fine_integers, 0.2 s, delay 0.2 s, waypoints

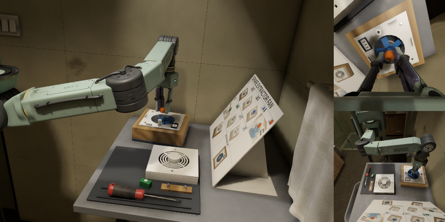R 743 212 120, -1 0 -100, -64 77 0, 24. Base. Camera 496 -749 522, 24 89 -39, 97 -23 7
74276,21226,11988,10732,-29436,-21,2403,0,0,0

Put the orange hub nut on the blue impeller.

74570,21434,10588,11401,-29272,25,1221,-2,-1,1
